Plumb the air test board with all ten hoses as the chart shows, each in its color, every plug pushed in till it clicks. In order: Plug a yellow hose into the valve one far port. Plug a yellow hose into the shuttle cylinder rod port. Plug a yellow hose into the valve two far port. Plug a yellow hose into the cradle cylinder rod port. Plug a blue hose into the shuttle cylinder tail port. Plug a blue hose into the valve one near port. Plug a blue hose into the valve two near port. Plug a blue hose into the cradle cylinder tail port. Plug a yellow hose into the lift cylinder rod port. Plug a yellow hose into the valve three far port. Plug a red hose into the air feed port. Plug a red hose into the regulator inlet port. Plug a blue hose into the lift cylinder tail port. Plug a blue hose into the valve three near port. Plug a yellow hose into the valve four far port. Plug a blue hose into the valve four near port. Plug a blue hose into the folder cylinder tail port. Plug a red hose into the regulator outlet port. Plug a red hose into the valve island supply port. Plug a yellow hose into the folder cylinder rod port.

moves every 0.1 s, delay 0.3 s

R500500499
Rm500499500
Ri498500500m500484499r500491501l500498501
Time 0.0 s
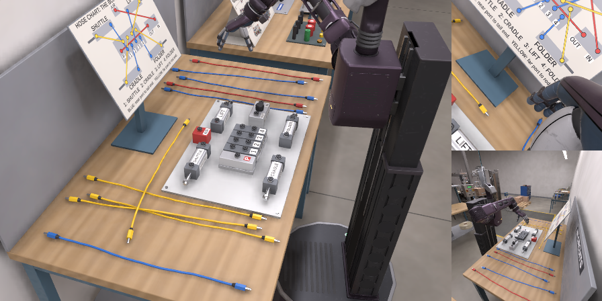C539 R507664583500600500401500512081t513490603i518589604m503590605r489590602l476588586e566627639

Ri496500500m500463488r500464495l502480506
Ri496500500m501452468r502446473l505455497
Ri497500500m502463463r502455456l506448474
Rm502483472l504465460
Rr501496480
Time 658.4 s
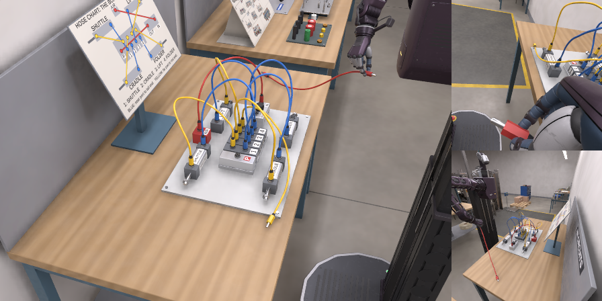C539 R617686580533590473426507433002t512530604i513551605m506538552r491537546l481536542e643584610

hold
hold
Rt503513496
hold
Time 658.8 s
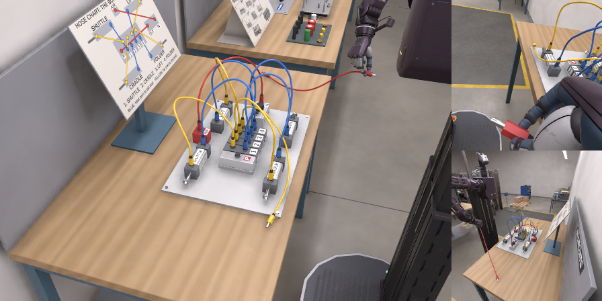C539 R618686581533590472426506433002t513530604i513551605m506538552r491537546l481536542e642584610

hold
hold
hold
hold
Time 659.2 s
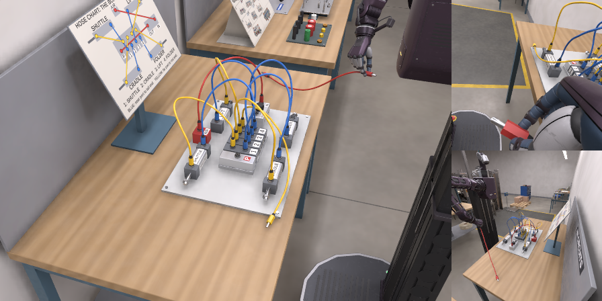C539 R618686581533590472426507433003t513529604i513551605m506538552r491537546l481536542e642584610

hold
hold
R490498498501502502500
R480497497503504505500
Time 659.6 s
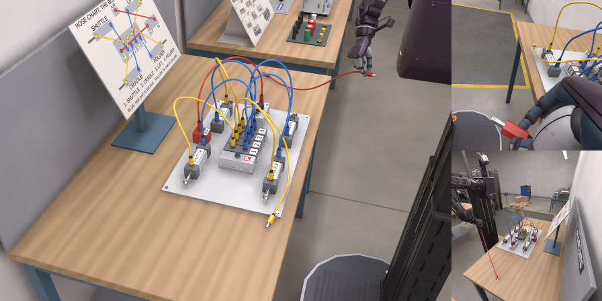C539 R617686581533590472426507433003t513529604i513551605m506538552r491537546l481536542e642584610

R473496496508507509500
R469497495512511513500
R465499492517514517500t502515494i502487495
R460502490521516518500
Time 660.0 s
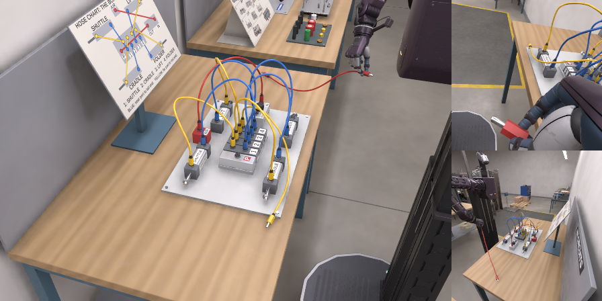C539 R612685580528592474424505436003t513529604i513551605m506538552r491537546l481536542e643584610

R455505489524515518500t502518493i503484494
R449507489525513518500t502521491i503481492
R445513491525509518500t503524489i504478490
R443519494525505517500t504526487i504475488
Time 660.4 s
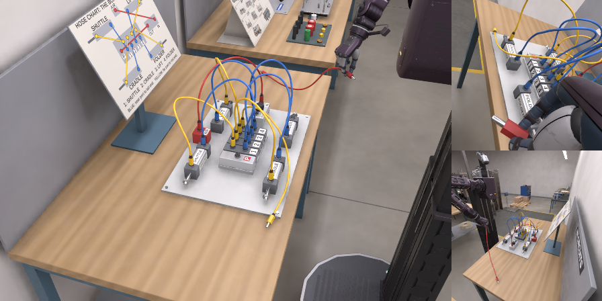C539 R597685578504600495412501453002t514529604i513551605m506538552r491537546l481536542e648589610

R443526498523499516500t504529485i506473486e504597477
R442530500520494515500
R441531501518494514500
R440531500517496513500
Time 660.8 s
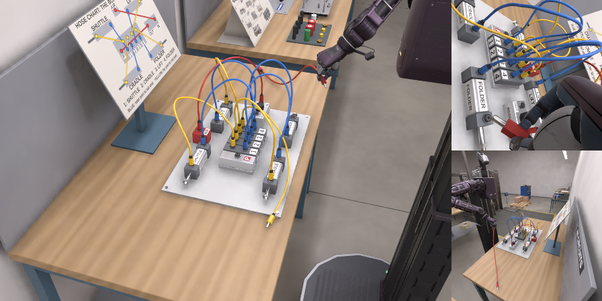C539 R575691577482594529408494461002t514530604i513551605m506538552r491537546l481536542e652622605

R441528500516498512500
R442526500514499510500
R449522501510499508500
R457518501507499505500
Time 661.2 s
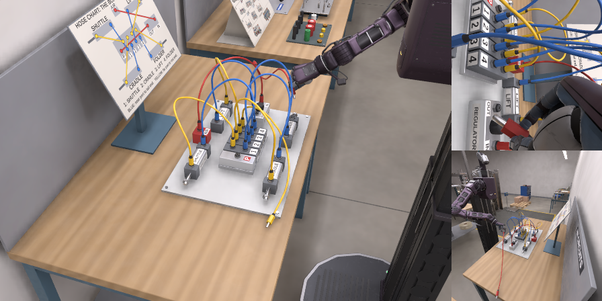C539 R551703579463579549412488453001t514530604i513551605m506538552r491537546l481536542e642648593

R467514502504500503500
R476510501502500502500
R487505500
Rt502525488i505476488
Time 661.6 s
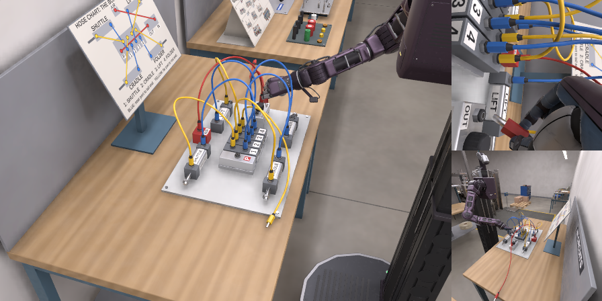C539 R531711580456569558414486451001t514530604i513551605m506538552r491537546l481536542e629659582

Rt500517493i503483493
Rt500512496i502488496
hold
Rt500513495
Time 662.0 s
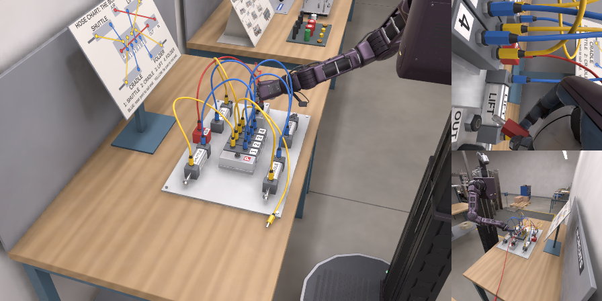C539 R526713581455568558414486451002t514530604i513551605m506538552r491537546l481536542e626660580

hold
R501500500
hold
hold
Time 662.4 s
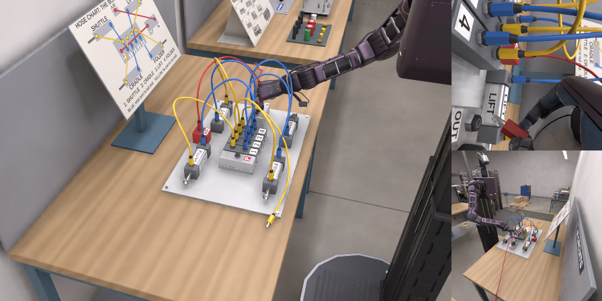C539 R526713581455568558414486451003t514529604i513551605m506538552r491537546l481536542e626660580

hold
R499505503503500496500
R498509506505500492500
R499508505t499515494i502486495
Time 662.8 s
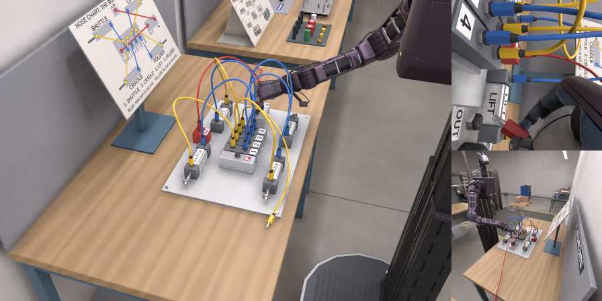C539 R527713581455568558414486451003t514529604i513551605m506538552r491537546l481536542e626660581

hold
Rt499513495i502488496
Rt500513495
hold
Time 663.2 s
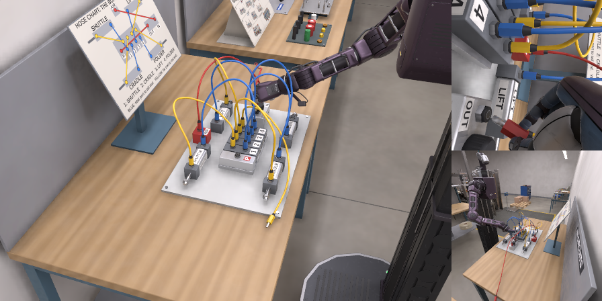C539 R526716583460568561414494450002t513530604i513551605m506538552r491537546l481536542e623659582

hold
R498500498
R498500497
R499501496
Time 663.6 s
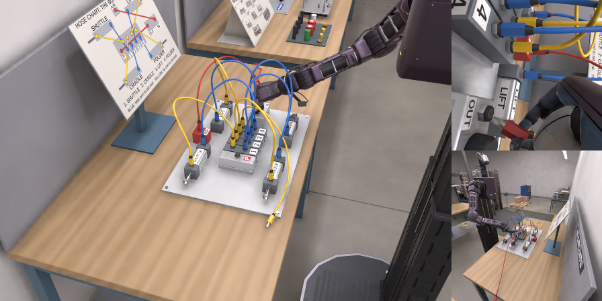C539 R526716583460568561414494450003t513529604i513551605m506538552r491537546l481536542e623659582

R500502497
R501504497
R501505497
hold
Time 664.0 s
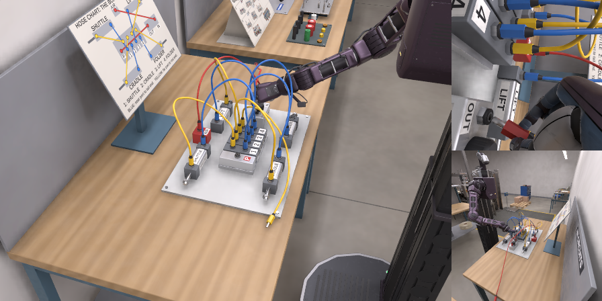C539 R526716582460568561414494450003t513529604i513551605m506538552r491537546l481536542e623659581

R500501497
R501500496t502516494i503485494
R501500494t502519492i503482492
R502501492t503522490i504479490
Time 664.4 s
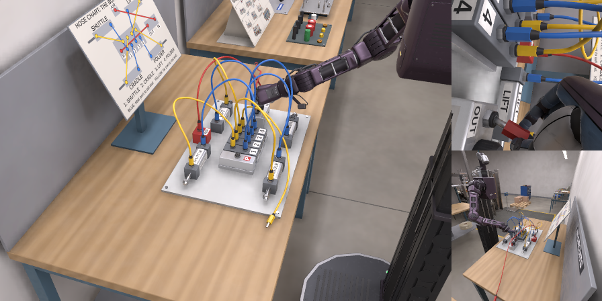C539 R526718582460568561414494450002t512530604i513551605m506538552r491537546l481536542e623660580

R502501491t504525488i505477489
R502501493t505528486i505475487
Rt506529485i506473486
hold
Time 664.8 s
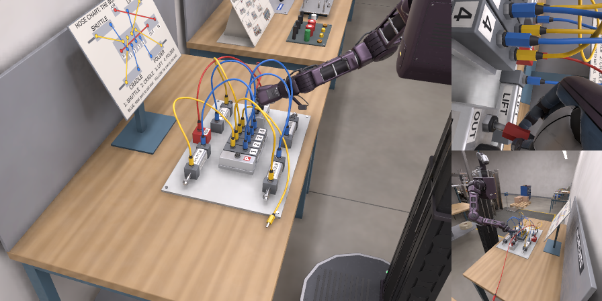C539 R527717580460568561413494450002t511530604i513550604m506538552r491537546l481536542e623661579

hold
hold
hold
hold
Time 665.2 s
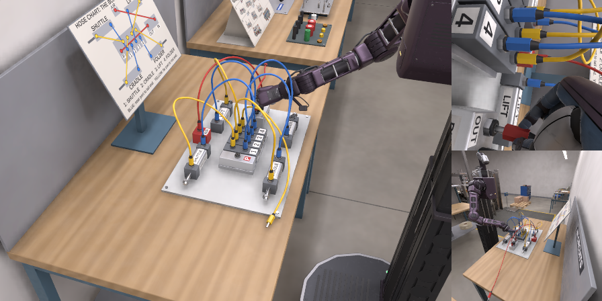C539 R527718579460568561414494450001t510530603i513550604m506538552r491537546l481536542e623661579

R502504497
R504507497
R504510497500500499500
R502511498
R502513498
